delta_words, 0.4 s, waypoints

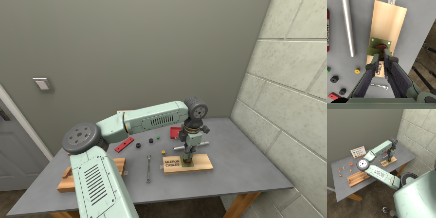R 112 458 366, 0 100 0, 29 0 -96, 10. Base. Camera 548, 0 51 86, 100 0 0

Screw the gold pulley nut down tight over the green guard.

R right 2 down 2 away 4 cw 48 close 10
